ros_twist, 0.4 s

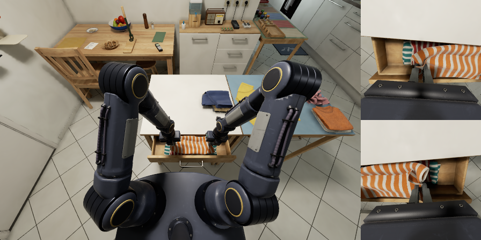R 368 -187 828, 1 12 -99, 0 -99 -12, 8. L 370 44 828, 2 -11 -99, -1 -99 11, 10. Base. Head 0 56. Camera 44 -1 1571, 56 0 -83, 0 -100 0

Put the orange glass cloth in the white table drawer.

right_twist: {linear: {x: 0.021, y: 0.000, z: -0.050}, angular: {x: 0.01, y: -0.12, z: 0.01}}
right_gripper: {position: 0.004}
left_twist: {linear: {x: 0.020, y: -0.001, z: -0.050}, angular: {x: 0.00, y: -0.10, z: 0.00}}
left_gripper: {position: 0.005}
cmd_vel: {linear: {x: 0.000, y: 0.000}, angular: {z: 0.000}}
head: {pan: 0.00, tilt: 0.00}
